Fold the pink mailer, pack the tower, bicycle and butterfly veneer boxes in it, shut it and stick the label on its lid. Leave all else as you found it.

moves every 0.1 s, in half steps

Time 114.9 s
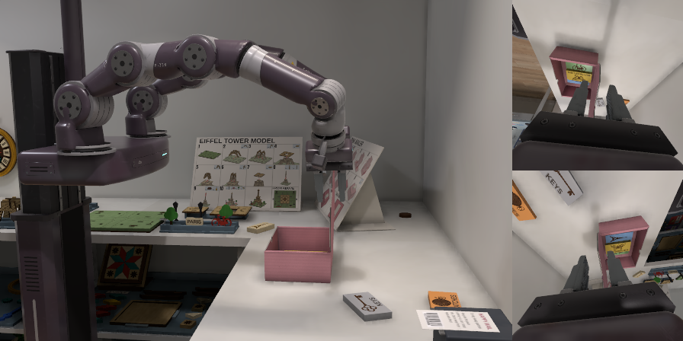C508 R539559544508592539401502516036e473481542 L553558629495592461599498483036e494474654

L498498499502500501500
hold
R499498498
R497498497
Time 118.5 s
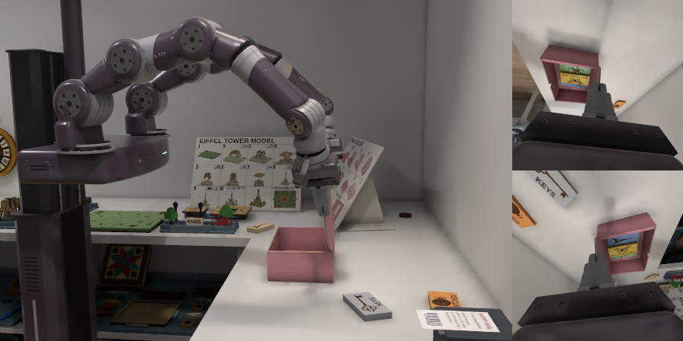C508 R535568548522591536406511531002e471471544 L549567625508591459599489494002e491470653

R467502514506564491500 L466502497489434495500
R468502519510570492500 L466502495488432499500
R472504520510562494500 L469502492490438499500
R474506520508558494500 L471504490490442499500
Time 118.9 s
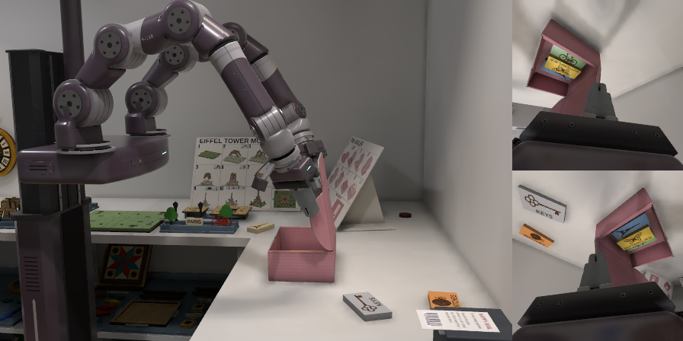C508 R530568551543587525432513572002e464462548 L543568624531587461590487542002e483462651

R476506521508554494500 L474506489488446497500
R477508523510552492500 L474504487489448495500
R479506524511550490500 L474504487489448495500
R481506526513552491500 L475506485485446494500
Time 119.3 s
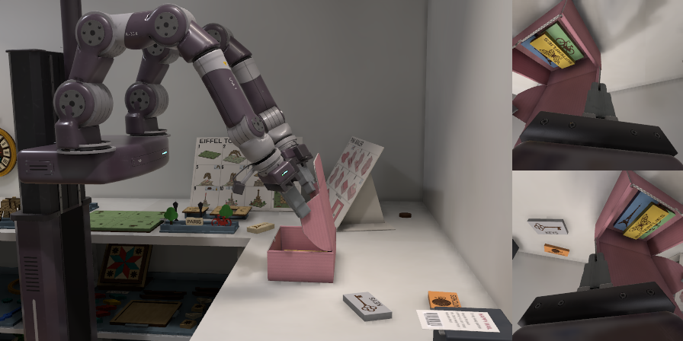C508 R526570556556583510468511594002e454465557 L538569622549582471565488575002e471464647

R484508531515556489500 L474508481481442495500
R484512531516558486500 L475510479481442493500
R482516530515554483500e552474538 L474512481480446491500e549464440
R483520526512550478500 L474516481482450483500
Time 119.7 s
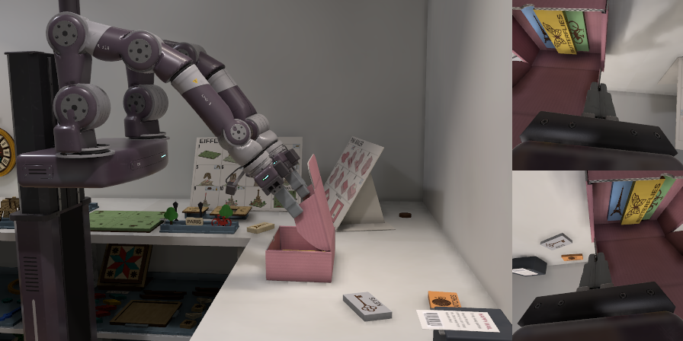C508 R523570563562578500505497600006e440475565 L533570616559578478532503595006e456473645

R485532502496548468500 L481528503494454469504
R469546492490534468500 L475540510496476468500
R468530502493508465500 L474526506492494467504
R472530505495498465500 L469526506491498464500
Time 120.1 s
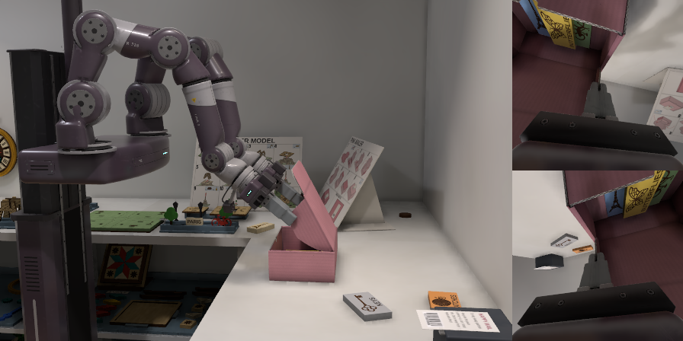C508 R520576564578560480527496596002e451476572 L529576616579561488512504599002e464475633

R475534502495498465500 L476528506491500463500
R482536499495500465500 L482532504493500463500e544580458
R484536498492498469500 L486530505494502467504
R485532496491496473500e562574516 L486528507497506470500
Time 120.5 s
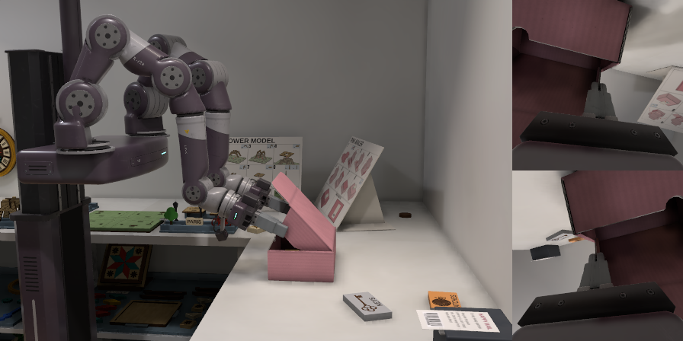C508 R517583564590538480524495597002e452493575 L526582617591538486514505599002e469492627

R485522496489494480500e611562517 L487518509502508476500
R487516495487492486500e576550503 L489512510505508483500
L492506506503506488500
R493504496499500498500 L493500502
